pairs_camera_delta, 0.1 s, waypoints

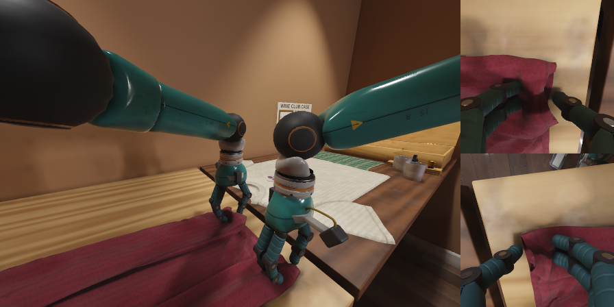R 100 202 284, 0 97 24, -88 11 -46, 35, tips 0 -27 146, 12 26 147, -12 26 146. L 3 165 432, 1 97 23, 89 -11 45, 36, tips 0 27 145, 12 -26 147, -12 -26 147. Base. Head 0 14. Camera 288, 0 -97 -24

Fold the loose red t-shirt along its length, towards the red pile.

R: position x=+2 y=+0 z=+1 rotation rx=-0.3 ry=-0.1 rz=+0.2 grip=-1 thumb thumb_x=+0 thumb_y=+0 thumb_z=+0 index index_x=+0 index_y=+0 index_z=+0 middle middle_x=+0 middle_y=-2 middle_z=+0 | L: position x=+1 y=+0 z=+1 rotation rx=-0.2 ry=-0.2 rz=+0.6 grip=+1 thumb thumb_x=+0 thumb_y=+1 thumb_z=+0 index index_x=+0 index_y=-1 index_z=+0 middle middle_x=+0 middle_y=+0 middle_z=+0 | base forward=+0 left=+0 turn_left=+0.0 | head pan=+0.0 tilt=-0.2
